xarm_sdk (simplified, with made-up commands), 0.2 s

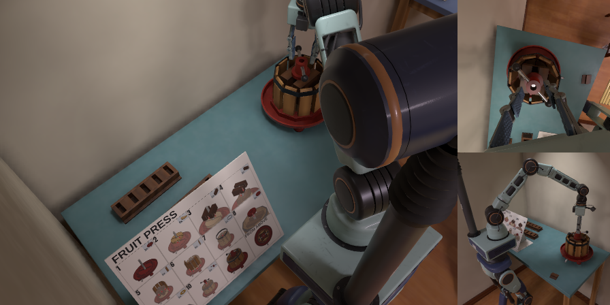R 494 -326 1026, 0 0 -100, -89 -45 0, 52. Base. Camera -132 437 1919, 47 -33 -82, -65 -75 -7
arm.set_servo_cartesian([493.7, -326.1, 1025.7, -180.0, -0.3, -63.0])
arm.set_gripper_position(319)
base.move(0.0, 0.0, 0.0)

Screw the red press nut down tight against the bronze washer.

arm.set_servo_cartesian([493.7, -326.1, 1010.7, -180.0, -0.3, -61.5])
base.move(-0.1, -0.1, 0.0)
